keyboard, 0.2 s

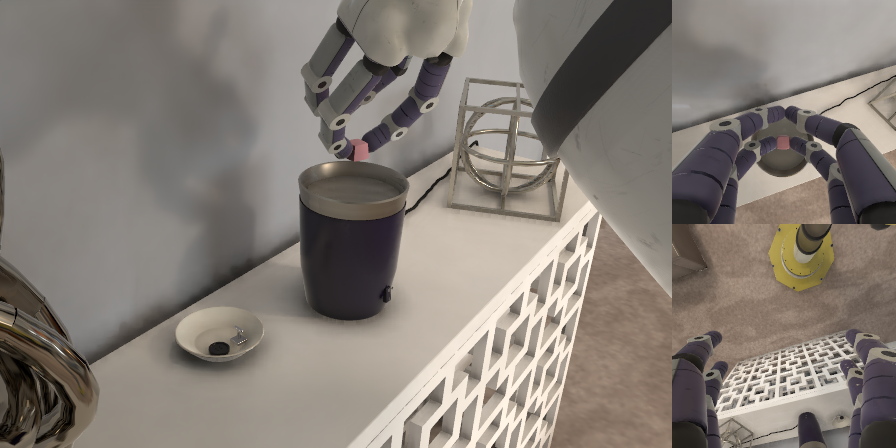R 543 218 479, 0 100 0, -78 0 -62, 202, tips 29 -117 235, 29 116 235, -29 116 235, -29 -116 235. L 30 295 908, -32 85 42, 80 0 61, 0, tips 29 13 234, 29 -10 234, -29 -24 234, -29 22 234. Camera 545, 2 43 90, 100 -5 0

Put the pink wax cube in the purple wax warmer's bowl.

L> f13
